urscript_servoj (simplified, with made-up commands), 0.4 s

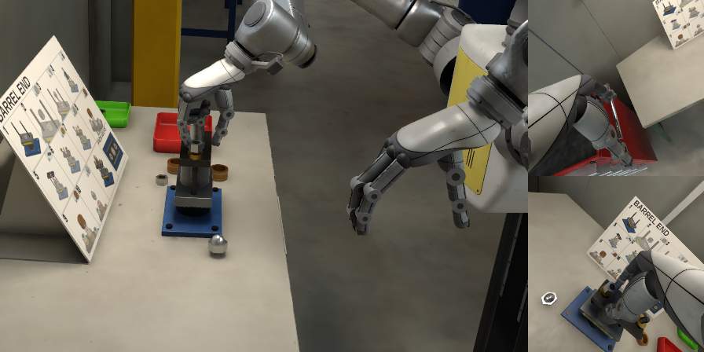R joints 110 46 -97 120 67 -68 100, 615 0 175, 0 0 -100, 100 9 0, 18, tips 15 27 134, 16 76 136, 7 47 80, -11 44 71. L joints -8 87 54 123 95 -98 30, 417 530 320, 0 0 -100, -100 0 0, 104, tips 9 10 133, 25 -112 135, 7 -113 135, -11 -113 131. Torso joints 590. Base. Camera 725 1292 750, -16 -88 -44, -99 13 8
right: servoj([1.9192, 0.8078, -1.6890, 2.0987, 1.1622, -1.1947, 1.7458])
right: rq_move(210)
right: set_thumb([0.015, 0.027, 0.134])
right: set_index([0.016, 0.076, 0.136])
right: set_middle([0.007, 0.047, 0.080])
right: set_ring([-0.011, 0.044, 0.071])
left: servoj([-0.1321, 1.5271, 0.9436, 2.1448, 1.6594, -1.7175, 0.5201])
left: rq_move(0)
left: set_thumb([0.009, 0.010, 0.133])
left: set_index([0.025, -0.112, 0.135])
left: set_middle([0.007, -0.113, 0.135])
left: set_ring([-0.011, -0.113, 0.131])
set_torso([0.590])
set_base([0.000, 0.000, 0.0000])

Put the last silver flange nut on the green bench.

right: servoj([1.9117, 0.7651, -1.6886, 2.0002, 1.1795, -1.1672, 1.6915])
right: rq_move(213)
right: set_thumb([0.015, 0.028, 0.135])
right: set_index([0.016, 0.074, 0.135])
left: servoj([-0.1311, 1.5303, 0.9449, 2.1481, 1.6614, -1.7184, 0.5251])
set_base([0.000, 0.000, 0.0002])
